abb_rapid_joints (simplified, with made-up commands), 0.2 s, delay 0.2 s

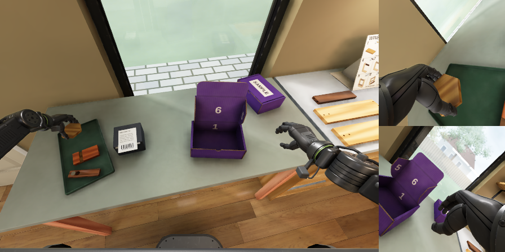R joints -52 74 24 135 3 -27 68, 432 -308 1063, 46 10 -88, 87 18 47, 31, tips 13 18 105, 17 61 105, 4 61 105, -10 61 102, -23 63 91. L joints 45 61 -58 54 92 -36 -21, 564 533 931, 0 0 -100, -100 3 0, 73, tips 13 1 105, 18 -84 105, 3 -84 105, -10 -84 102, -23 -80 90. Torso joints 856. Base. Head 0 52. Camera 128 1 1519, 61 0 -79, 0 -100 0
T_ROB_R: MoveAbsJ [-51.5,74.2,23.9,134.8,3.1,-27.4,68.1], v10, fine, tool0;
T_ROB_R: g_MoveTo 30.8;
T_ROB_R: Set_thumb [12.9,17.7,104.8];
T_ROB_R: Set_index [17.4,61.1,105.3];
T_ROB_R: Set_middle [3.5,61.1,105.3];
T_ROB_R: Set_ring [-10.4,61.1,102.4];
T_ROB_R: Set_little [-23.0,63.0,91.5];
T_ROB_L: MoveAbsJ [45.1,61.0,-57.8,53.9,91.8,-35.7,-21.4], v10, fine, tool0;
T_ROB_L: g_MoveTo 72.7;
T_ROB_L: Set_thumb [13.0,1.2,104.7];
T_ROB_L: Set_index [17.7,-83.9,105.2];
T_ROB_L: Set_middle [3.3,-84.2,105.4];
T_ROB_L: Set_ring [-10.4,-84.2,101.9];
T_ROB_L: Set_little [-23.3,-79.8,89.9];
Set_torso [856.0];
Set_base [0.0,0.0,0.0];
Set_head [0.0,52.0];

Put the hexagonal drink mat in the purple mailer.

T_ROB_R: MoveAbsJ [-51.4,74.3,23.7,134.7,3.0,-27.4,68.3], v10, fine, tool0;
T_ROB_R: g_MoveTo 31.2;
T_ROB_R: Set_thumb [13.0,17.7,104.8];
T_ROB_R: Set_index [17.4,61.3,105.4];
T_ROB_R: Set_middle [3.5,61.4,105.7];
T_ROB_R: Set_little [-23.0,62.9,91.4];
T_ROB_L: MoveAbsJ [46.0,72.5,-60.4,86.7,78.0,-39.4,1.0], v800, fine, tool0;
T_ROB_L: g_MoveTo 57.7;
T_ROB_L: Set_thumb [13.8,-30.8,102.1];
T_ROB_L: Set_index [17.5,-65.8,107.1];
T_ROB_L: Set_middle [3.4,-75.5,105.0];
T_ROB_L: Set_ring [-10.7,-79.2,102.8];
T_ROB_L: Set_little [-23.3,-80.3,89.4];
Set_base [0.0,-0.3,0.0];
